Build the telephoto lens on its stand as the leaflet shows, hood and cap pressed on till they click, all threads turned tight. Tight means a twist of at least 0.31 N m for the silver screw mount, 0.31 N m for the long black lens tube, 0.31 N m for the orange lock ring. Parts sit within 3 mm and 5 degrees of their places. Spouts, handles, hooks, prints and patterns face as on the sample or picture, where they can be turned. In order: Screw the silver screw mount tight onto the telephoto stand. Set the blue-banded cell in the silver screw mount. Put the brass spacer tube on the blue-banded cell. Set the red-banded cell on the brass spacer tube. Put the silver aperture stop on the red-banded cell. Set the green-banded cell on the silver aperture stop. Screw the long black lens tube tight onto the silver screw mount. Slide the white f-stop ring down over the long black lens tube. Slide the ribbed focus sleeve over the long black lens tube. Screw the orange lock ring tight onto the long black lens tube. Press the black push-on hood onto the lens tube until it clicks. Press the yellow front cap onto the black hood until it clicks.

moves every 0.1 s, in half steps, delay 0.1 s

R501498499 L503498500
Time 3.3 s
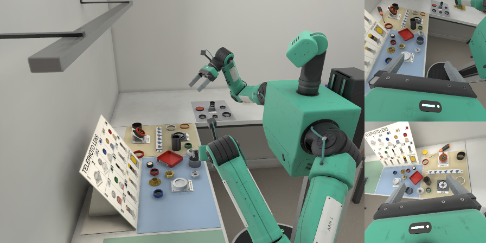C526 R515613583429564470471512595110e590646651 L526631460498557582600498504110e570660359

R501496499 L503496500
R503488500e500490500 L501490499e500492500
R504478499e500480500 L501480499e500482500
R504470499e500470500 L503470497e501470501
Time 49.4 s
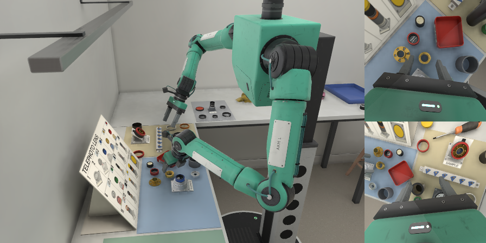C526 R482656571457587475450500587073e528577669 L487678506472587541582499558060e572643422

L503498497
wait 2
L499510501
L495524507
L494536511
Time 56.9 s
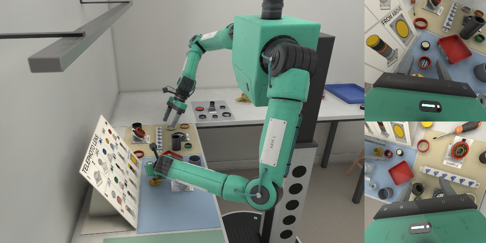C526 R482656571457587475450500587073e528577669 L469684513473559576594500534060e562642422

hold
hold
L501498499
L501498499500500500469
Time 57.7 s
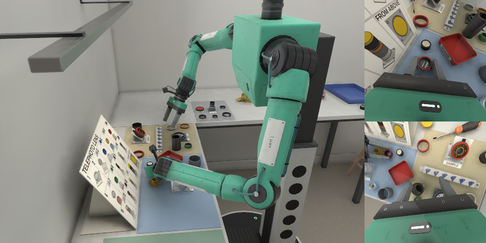C526 R482656571457587475450500587073e528577669 L468687515473559576594500534039e562642424

hold
L501490499500498500500
L501478499500494500500
L507460496500490500500
L519446494500488500500
L543442491501484501500
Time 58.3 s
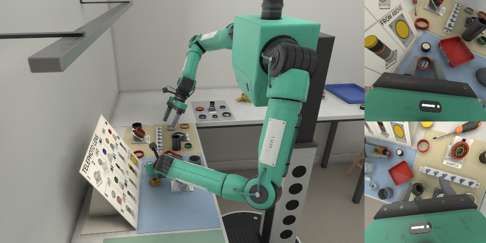C526 R482656571457587475450500587073e528577669 L468683514470559575593499538039e563642422

L569446486501480501500e584508488
L587458486501478501500
L594468482500476500500
L597476482500476500500
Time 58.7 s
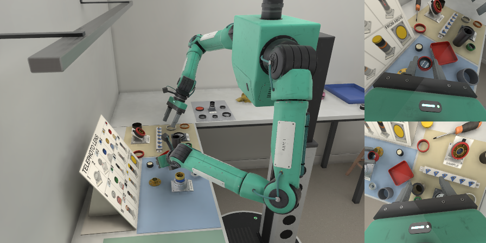C526 R482656571457587475450500587073e528577669 L483671511458559569585500552039e586643420

L596478483500478500500
L588480484500480500500
L577482484501482501500
L557488488501486501500
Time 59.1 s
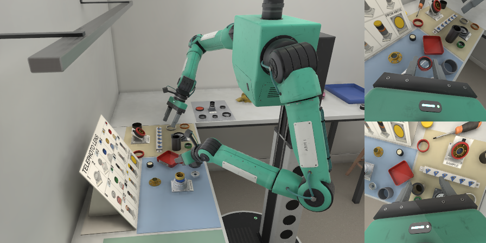C526 R482656571457587475450500587073e528577669 L502666507447559561576500565039e611640423

L537492493500492500500
L519496497
L507500499501498499500
hold
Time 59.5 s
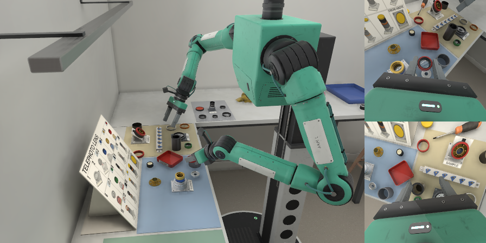C526 R482656571457587475450500587073e527578669 L509665506444559558572500569039e618639424

L501498499500500500500
L501498499
L500498497
L493500490
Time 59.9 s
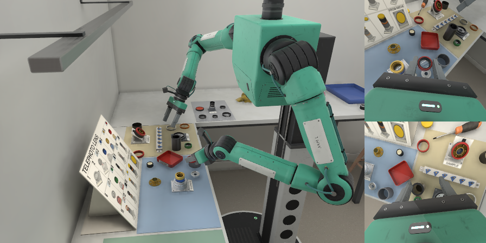C526 R482656571457587475450500587073e527578669 L509665506444559558572499570039e618639425

L484500477
L467500457
L455502441
L452506438
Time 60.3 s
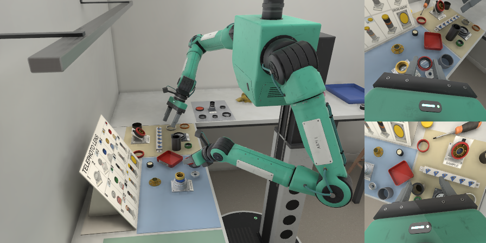C526 R482656571457587475450500587073e527578669 L503666500444559558572499570039e612638417

L460512447
L477516466
L491516484497498500500
L500514497
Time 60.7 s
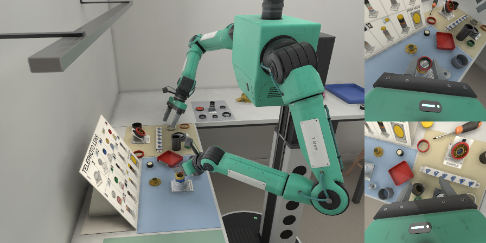C526 R482656571457587475450500587073e528578669 L496669491444559558572499570039e607636411

L503510500500500500500
L503508500
L501508499
L501508499
